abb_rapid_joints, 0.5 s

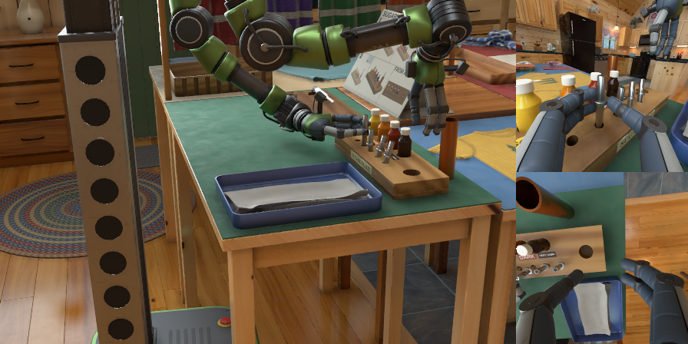R joints 13 20 82 41 -112 84, 570 -265 967, 0 0 -100, 11 -99 0, 53, tips 0 -35 145, 12 34 147, -12 34 146. L joints -12 -1 56 107 -66 -41, 506 -22 881, 84 -55 0, -55 -84 -3, 12, tips 0 15 145, 12 -14 146, -12 -14 146. Torso joints 748. Base. Camera 74 -1561 1389, 10 93 -36, 99 -12 -3
T_ROB_R: MoveAbsJ [13.0,20.5,82.5,40.8,-112.1,83.7], vmax, fine, tool0;
T_ROB_R: g_MoveTo 52.7;
T_ROB_R: Set_thumb [0.0,-35.4,145.1];
T_ROB_R: Set_index [11.5,34.5,146.5];
T_ROB_R: Set_middle [-11.5,34.4,146.2];
T_ROB_L: MoveAbsJ [-12.4,-1.5,55.6,107.3,-66.2,-40.8], vmax, fine, tool0;
T_ROB_L: g_MoveTo 11.5;
T_ROB_L: Set_thumb [0.0,14.5,144.6];
T_ROB_L: Set_index [11.5,-14.5,146.4];
T_ROB_L: Set_middle [-11.5,-13.7,146.1];
Set_torso [747.8];
Set_base [0.0,0.0,0.0];

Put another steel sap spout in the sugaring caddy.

T_ROB_R: g_MoveTo 53.3;
T_ROB_R: Set_index [11.5,34.8,146.6];
T_ROB_R: Set_middle [-11.5,34.7,146.3];
T_ROB_L: MoveAbsJ [-12.3,0.9,49.3,108.8,-67.4,-44.8], vmax, fine, tool0;
T_ROB_L: g_MoveTo 0.0;
T_ROB_L: Set_thumb [0.0,6.0,141.5];
T_ROB_L: Set_index [11.5,-6.4,143.4];
T_ROB_L: Set_middle [-11.5,-4.8,142.5];
Set_base [0.1,0.0,0.0];
